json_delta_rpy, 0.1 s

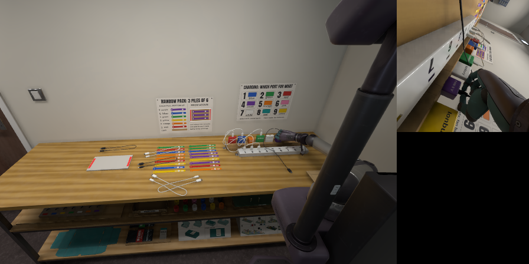R 777 -99 97, 96 10 -28, -10 99 2, 2, tips 16 35 106, 19 58 109, 6 45 63, -11 44 55, -22 42 51. Base. Camera -391 468 823, 85 2 -52, 2 -100 0

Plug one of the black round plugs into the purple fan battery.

{"arm": {"grip": 0.17, "thumb": {"thumb_x": 0.3, "thumb_y": -4.2, "thumb_z": 0.4}, "index": {"index_x": -0.8, "index_y": 4.5, "index_z": -0.5}, "middle": {"middle_x": 0.0, "middle_y": 0.0, "middle_z": 3.0}, "ring": {"ring_x": -0.4, "ring_y": -1.3, "ring_z": 2.8}, "little": {"little_x": -0.2, "little_y": -0.5, "little_z": 1.5}}}
